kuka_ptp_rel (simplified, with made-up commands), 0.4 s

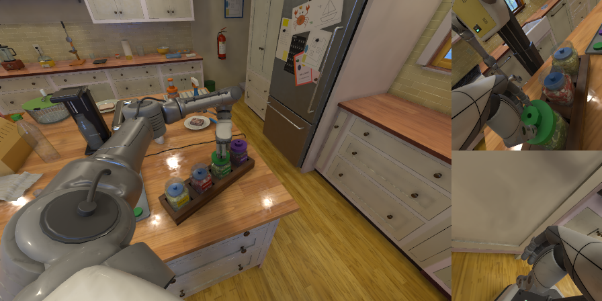R joints 0 17 -75 22 -129 44 3, -20 -318 472, 0 0 -100, -93 -37 0, 30, tips 15 28 134, 25 74 135, 6 74 135, -11 74 131. L joints 60 60 -55 72 114 -107 -116, 602 411 1084, 0 0 -100, 79 61 0, 30, tips 15 -27 133, 25 -75 136, 5 -72 134, -11 -47 60. Torso joints 892. Base. Head 35 40. Camera 124 50 1601, 62 44 -65, 57 -82 0

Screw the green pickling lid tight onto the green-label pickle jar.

R: PTP_REL {A1 -0.01, A2 0.17, A3 -0.12, A4 0.40, A5 -0.08, A6 0.12, A7 0.28}
R: GRIP(29.7)
L: PTP_REL {A1 1.10, A2 0.17, A3 -1.84, A4 -0.47, A5 1.06, A6 0.10, A7 -1.06}
L: GRIP(33.4)
L: SET_thumb({thumb_x -0.4, thumb_y 20.1, thumb_z 4.2})
L: SET_index({index_x 1.9, index_y -13.9, index_z 2.4})
L: SET_middle({middle_x 0.1, middle_y -9.3, middle_z 3.4})
